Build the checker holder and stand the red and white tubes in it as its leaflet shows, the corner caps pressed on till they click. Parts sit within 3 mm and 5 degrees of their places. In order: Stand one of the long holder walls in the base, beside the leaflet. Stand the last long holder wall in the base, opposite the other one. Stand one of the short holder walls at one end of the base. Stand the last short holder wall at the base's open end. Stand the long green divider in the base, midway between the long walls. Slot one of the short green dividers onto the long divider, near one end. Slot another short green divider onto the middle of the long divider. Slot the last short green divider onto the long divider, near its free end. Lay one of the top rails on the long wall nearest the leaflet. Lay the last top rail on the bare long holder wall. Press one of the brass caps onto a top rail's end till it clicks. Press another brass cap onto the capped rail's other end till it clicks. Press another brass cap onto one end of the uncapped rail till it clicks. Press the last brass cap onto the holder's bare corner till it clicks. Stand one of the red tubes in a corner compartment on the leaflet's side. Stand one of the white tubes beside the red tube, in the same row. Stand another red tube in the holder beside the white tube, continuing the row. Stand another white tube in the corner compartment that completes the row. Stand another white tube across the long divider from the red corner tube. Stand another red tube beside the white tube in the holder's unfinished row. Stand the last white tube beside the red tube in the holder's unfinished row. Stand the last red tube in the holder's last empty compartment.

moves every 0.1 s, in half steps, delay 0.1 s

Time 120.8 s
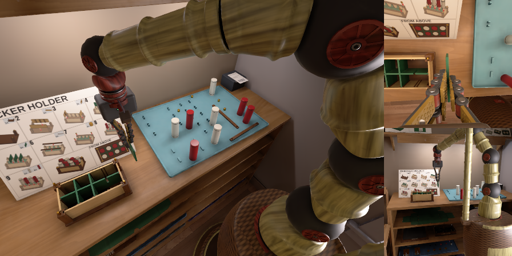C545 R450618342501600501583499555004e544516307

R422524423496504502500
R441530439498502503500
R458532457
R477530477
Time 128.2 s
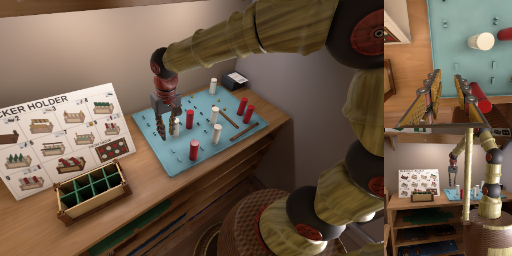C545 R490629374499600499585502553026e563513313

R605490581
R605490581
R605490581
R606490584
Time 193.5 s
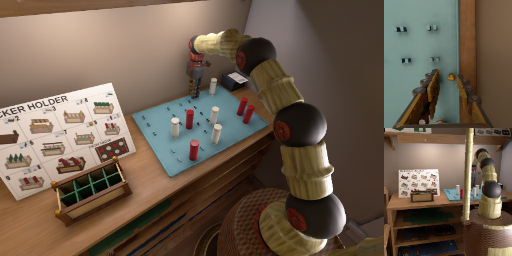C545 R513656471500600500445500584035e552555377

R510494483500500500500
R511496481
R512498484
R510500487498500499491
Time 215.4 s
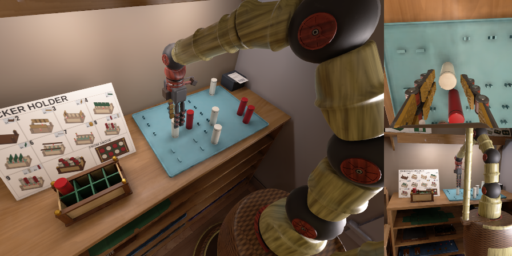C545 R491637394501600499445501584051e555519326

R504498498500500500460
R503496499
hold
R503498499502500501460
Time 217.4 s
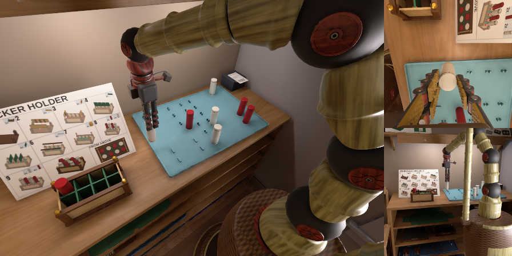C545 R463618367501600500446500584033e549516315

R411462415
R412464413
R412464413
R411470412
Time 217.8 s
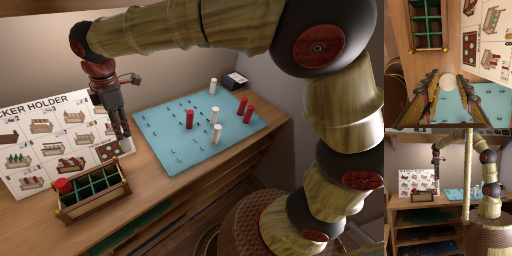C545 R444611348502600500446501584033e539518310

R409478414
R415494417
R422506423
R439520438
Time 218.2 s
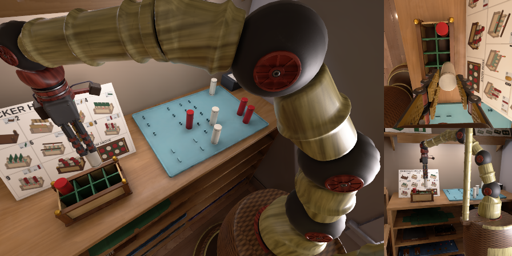C545 R424609330502600500446501584033e526524306

R457526456
R478526475
R492518490
R499508497
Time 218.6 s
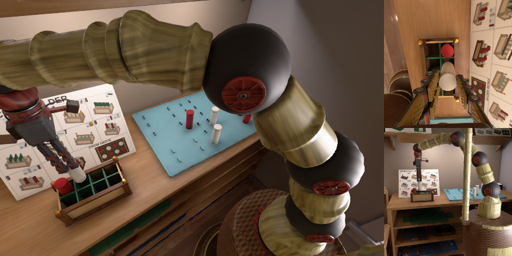C545 R418616323501600500446501584033e520528304

hold
hold
R503508499
R503522499
R503538499
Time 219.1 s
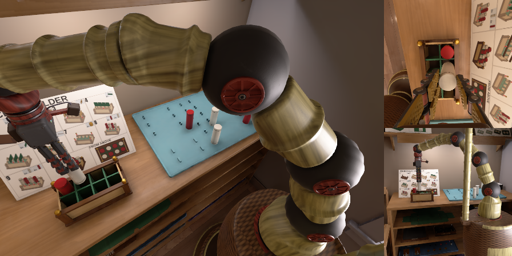C545 R417617323501600500446501584033e520528304

R503548499
R503556499
R503552499
R503538499
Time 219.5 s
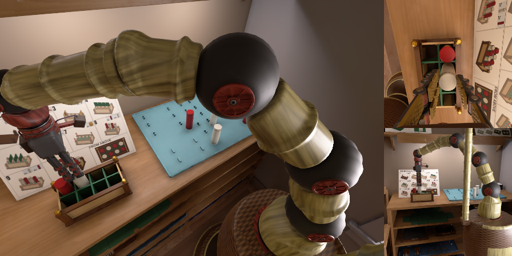C545 R417628323501600500446501584033e518531304

R504522498
R505506499
R503498499
hold
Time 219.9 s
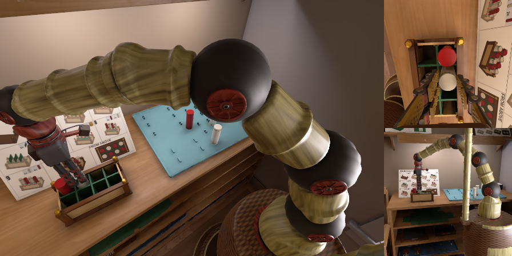C545 R418635323501600500446501584033e516532305

R503496499
hold
R503500499
R503504499500502500510
R503502499500502500509
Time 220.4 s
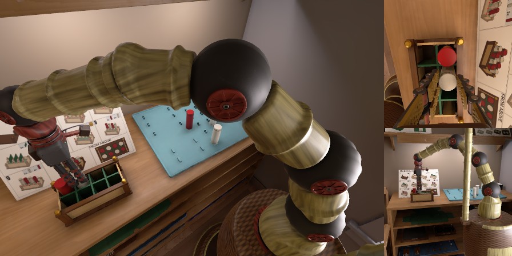C545 R417635323501600500446501584033e516533305

hold
hold
hold
hold
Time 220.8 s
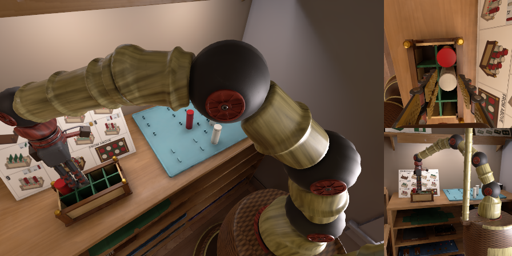C545 R417636323501600500447501585043e516533305

R503494499
R503482499
R504468500502500501508
R509462505
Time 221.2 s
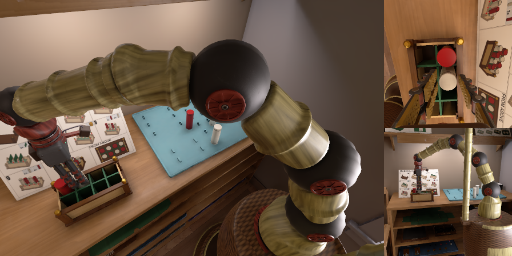C545 R417634323501600500447501585042e517532304

R518464513
R537470531
R556474550
R576476568
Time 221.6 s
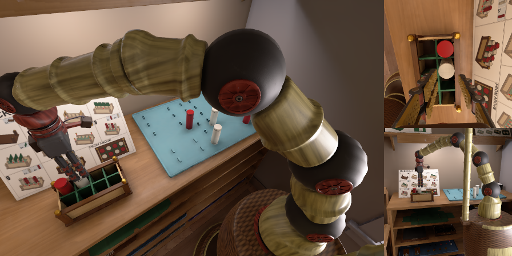C545 R421628327500600500447500585044e521529305

R587478577
R592482580498498499500
R591484582
R591486582501500498500
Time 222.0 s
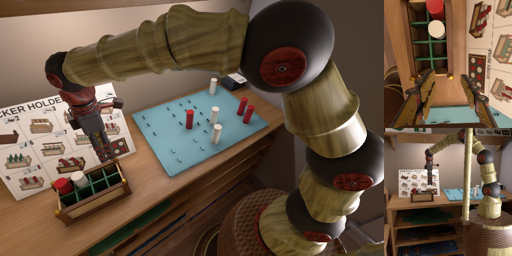C545 R441623345500600499446501584050e537520311

R591488582
R593490583
R593492583
R593496583
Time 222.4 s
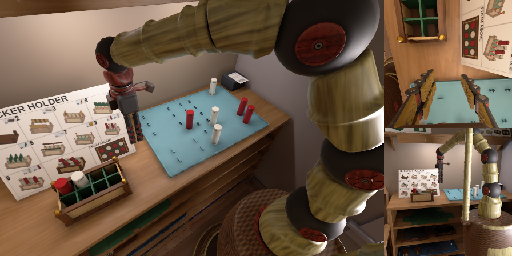C545 R460622364500600499446501584050e548516315

R593500583
R593502583
R592506585
R592508585
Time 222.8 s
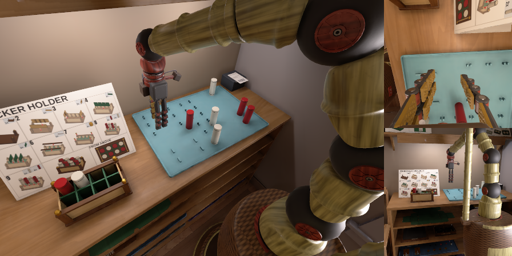C545 R480622382500600499446501584050e556515319

R591510582501498498500
R587510577
R579510570
R565510559
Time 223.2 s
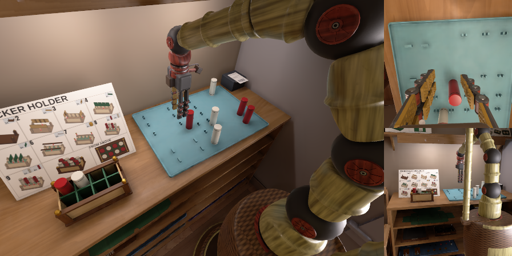C545 R498625400500600499445501584050e561516325

R551510547
R534512529
R517510515
R507506504
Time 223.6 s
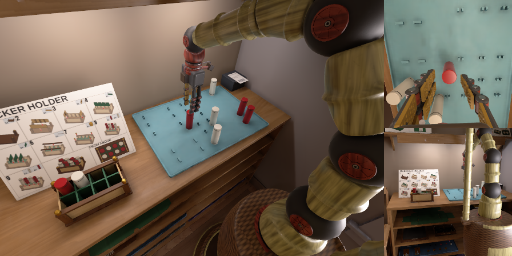C545 R507628409500600499446501584050e562517329

hold
hold
hold
R503508499
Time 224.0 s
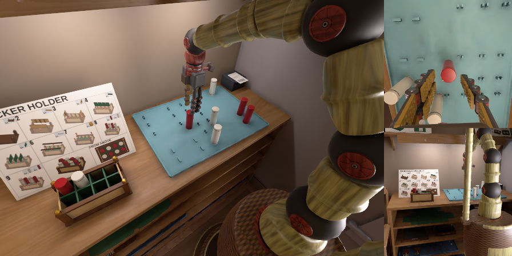C545 R508629409500600499446501584050e562517329

R503520499
R501530498
R501532498
R503524499
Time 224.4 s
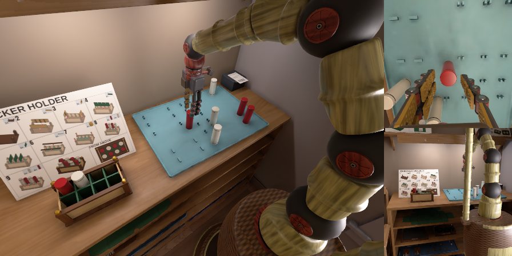C545 R508635409501600499446501584050e560519331

R503514499502500501460
R503504499502500501460
R503498499500500500460
hold
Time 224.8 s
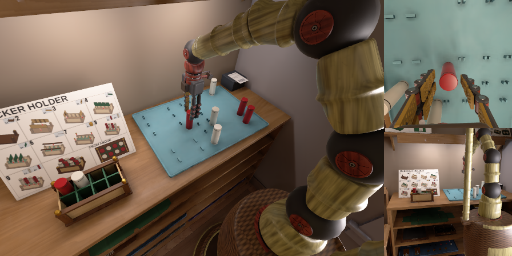C545 R508637409500600500446500584050e560519331

hold
R503498499500500500460
R503496499500500500460
R503496499500500500465
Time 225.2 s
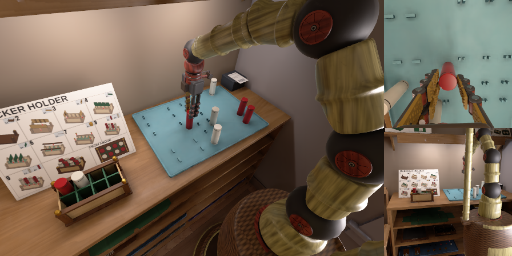C545 R508637409501600499446501584034e560519332

hold
hold
R503494499
R501480498
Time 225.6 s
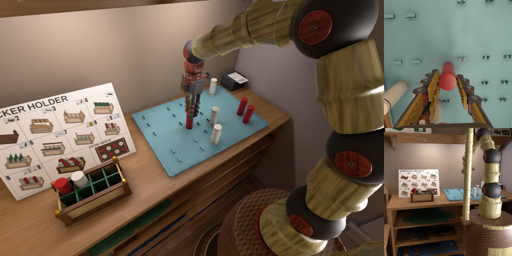C545 R508637409501600499446501584033e560519332

R502464497
R496458491
R485460482
R464462462
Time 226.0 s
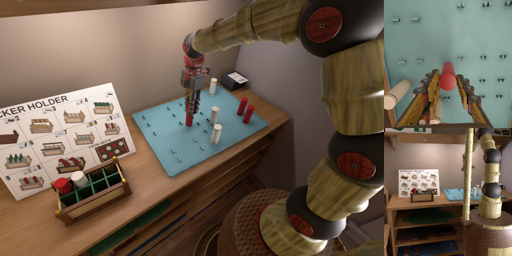C545 R506630407501600500446501584033e561517328

R443464443
R427464427
R418464419499500502500
R416464415
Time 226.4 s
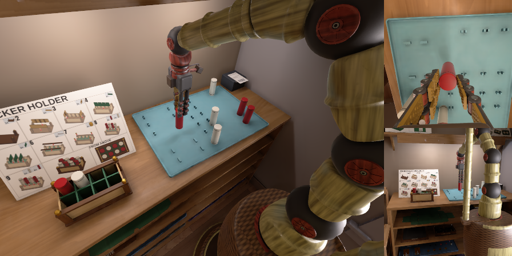C545 R491623392501600500446500584033e558515321

R416464415
R416464415
R415466412499502502500
R414466414
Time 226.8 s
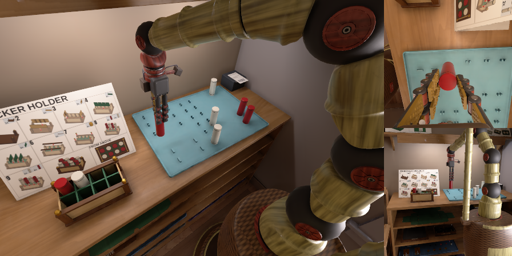C545 R472616373501600501446500584033e553514315

R414466414
R414468414
R414472414
R413478411
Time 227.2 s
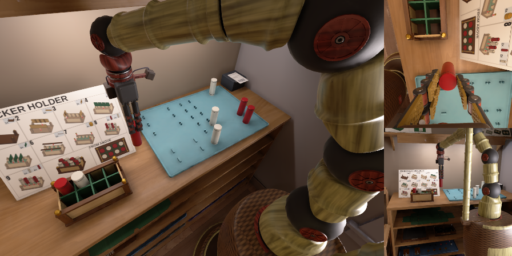C545 R452610354501600501446500584033e545516311

R412484413
R416498418
R425512423
R441522439
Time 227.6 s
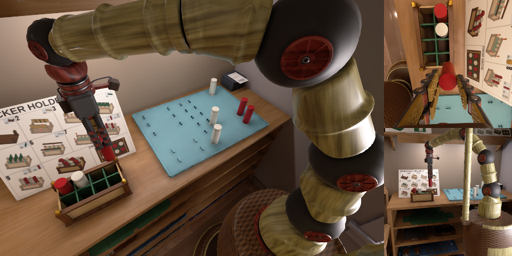C545 R434610336502600501446500584033e533520307

R457524456
R476524474
R493518489
R501508498
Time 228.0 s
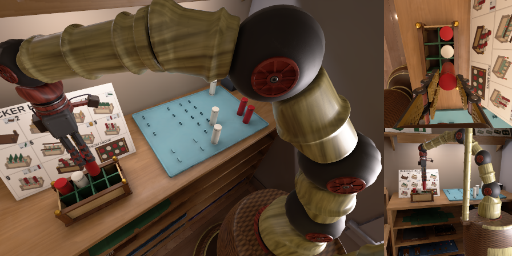C545 R427616329501600500446500584033e528523305

hold
hold
R503508499
R504522500
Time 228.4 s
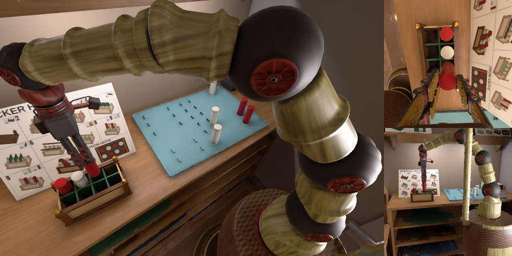C545 R427617329500600500446500584033e528524305

R504540500
R503550499
R503556499
R503552499499500502500
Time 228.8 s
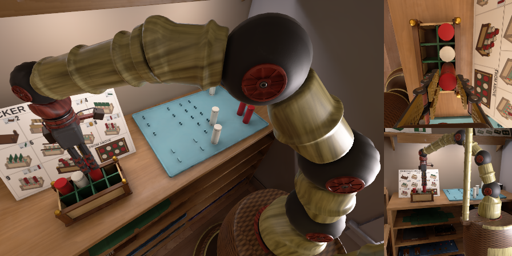C545 R427628329501600500446500584033e525526306

R503538499
R503520499
R503506499
hold
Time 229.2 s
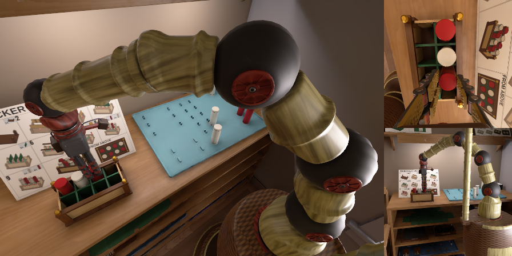C545 R427635329500600499446501584033e524528307

hold
R503500499
R503504499500500500510
R503502499500500500509
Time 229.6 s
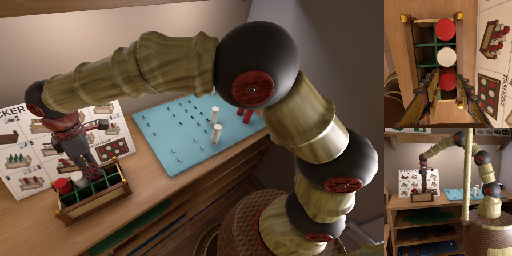C545 R427636329500600499446501584033e523528307

hold
hold
hold
hold
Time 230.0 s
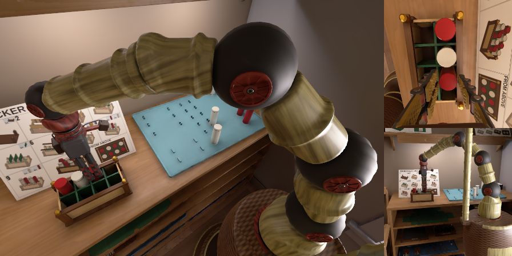C545 R427636329500600499446501584042e523528307

R505494499
R505482499
R504468500500500500508
R510462503
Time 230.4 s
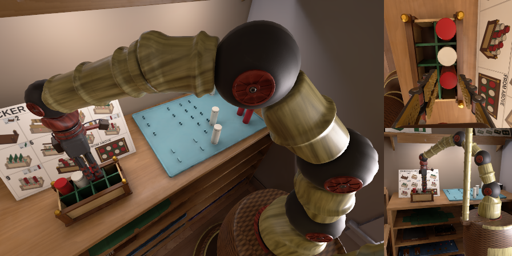C545 R427633329500600499446501584042e524527306

R521466508
R542474520
R567482533
R590488544
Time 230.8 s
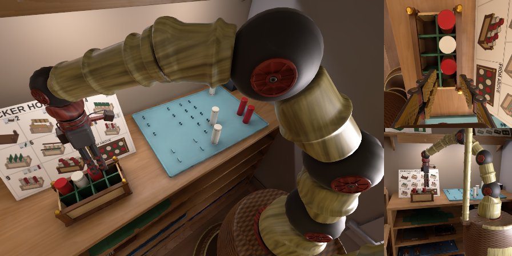C545 R436628334500600499446501584051e532522307

R605492551
R610494554
R610496554
R610496554
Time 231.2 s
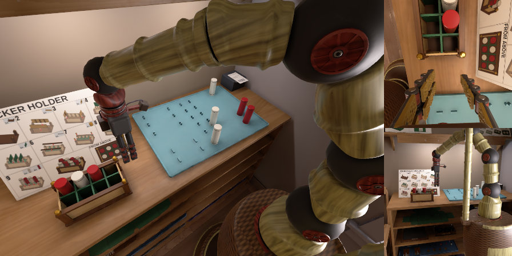C545 R459627346499600499446501584050e548516308

R610496554
R612496555
R612496555
R612496555
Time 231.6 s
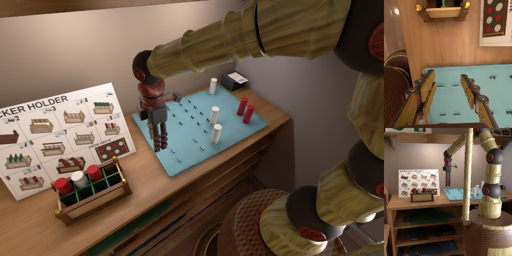C545 R482627358499600499446501584050e563512307

R612496555
R611496557
R611496557502498497500
R612496555
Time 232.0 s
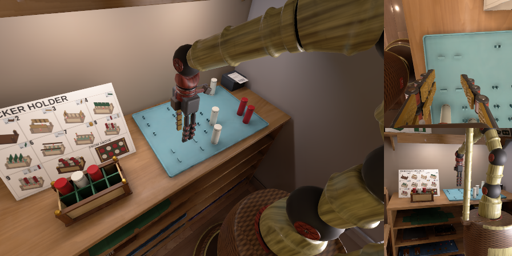C545 R506626371499600499446501584050e573510305

R612496555
R604496552
R595498547
R579500540
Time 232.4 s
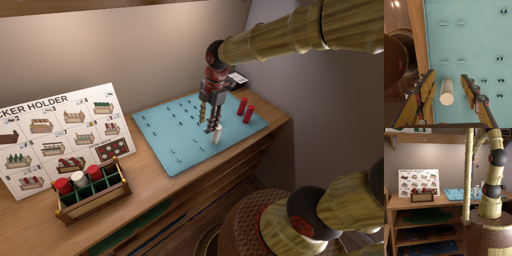C545 R526626381499600499446501584050e578509303

R563504531
R540506519
R522508511
hold
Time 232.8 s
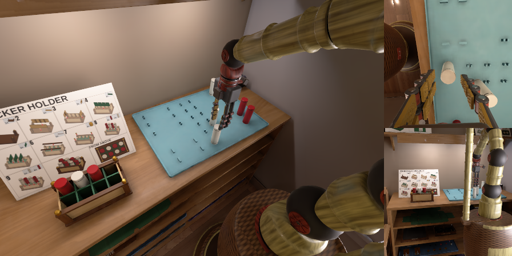C545 R538628387500600499446501584050e580509305

hold
R503498499
R503498499
hold
hold
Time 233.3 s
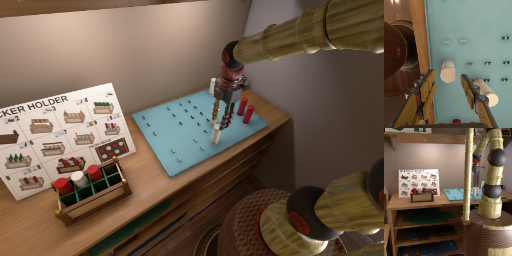C545 R538629387501600499446501584050e580509305

R503508499
R503518499
R501528498
R501532498
R503524499
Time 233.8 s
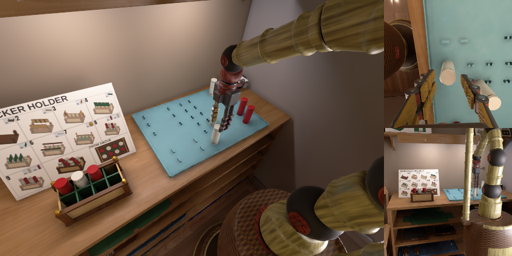C545 R538634387501600499446501584050e578511308

R503512499502500501460
R503504499502500501460
R501500498500500500460
hold
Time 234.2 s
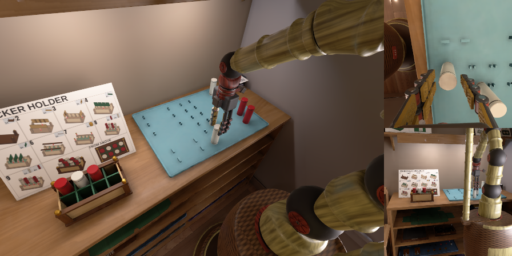C545 R538637387500600500446500584050e578511308

R503496499500500500460
R503496499500500500460
R503498499500500500466
hold
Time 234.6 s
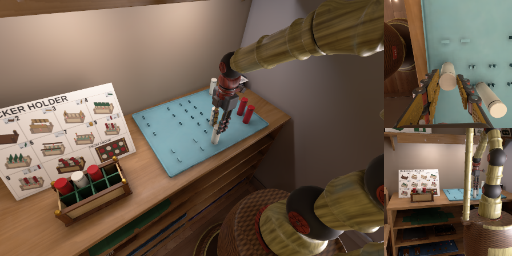C545 R538637387501600500446501584034e578511308

hold
hold
R503494499
R503482499
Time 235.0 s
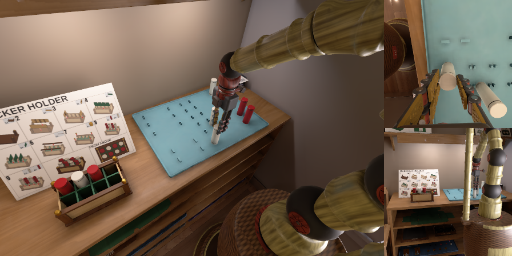C545 R538637387501600499446501584033e578511308

R501466498
R494460494
R481462489
R456466476
